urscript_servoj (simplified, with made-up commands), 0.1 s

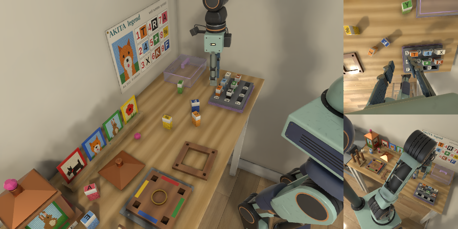R joints -3 28 16 115 -13 41 -13, 438 113 151, -4 -3 -100, 64 -77 0, 44. Torso joints 405. Base. Camera -118 617 642, 65 -35 -68, -53 -85 -6
servoj([-0.0448, 0.4867, 0.2848, 2.0095, -0.2280, 0.7214, -0.2184])
rq_move(173)
set_torso([0.405])
set_base([0.000, 0.000, 0.0000])

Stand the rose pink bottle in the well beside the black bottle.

servoj([-0.1435, 0.4889, 0.3216, 2.0043, -0.2273, 0.7084, -0.1581])
rq_move(179)
